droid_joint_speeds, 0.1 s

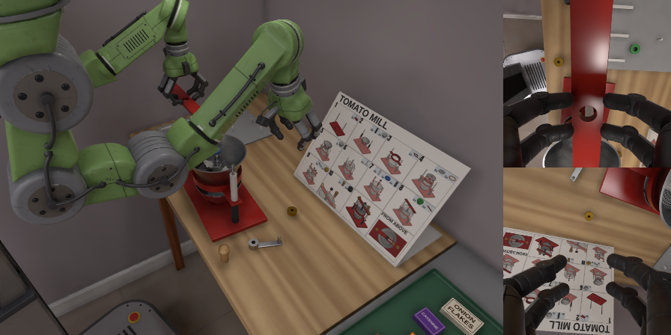R joints 16 -16 82 65 126 147 18, 524 -303 302, 31 0 -95, 0 100 0, 44, tips 19 -30 146, 18 30 146, -18 30 146, -18 -30 146. L joints -16 -10 86 41 113 155 -64, 502 82 251, 1 1 -100, 97 -24 1, 28, tips 18 23 130, 18 -21 130, -18 -21 130, -18 22 130. Torso joints 839. Base. Camera -45 -700 794, 55 52 -65, 68 -73 0

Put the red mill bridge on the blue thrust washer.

[0.00, 0.00, 0.00, 0.00, 0.00, 0.00, 0.00, 0.65, 0.000, 0.000, 0.000, 0.000, 0.000, 0.000, 0.000, 0.000, 0.000, 0.000, 0.000, 0.000, -0.52, 0.09, 0.00, -0.05, -0.12, 0.15, 0.25, 0.89, 0.000, 0.000, 0.000, 0.000, 0.000, 0.000, 0.000, 0.000, 0.000, 0.000, 0.000, 0.000, 0.000, 0.000, 0.000, 0.00]
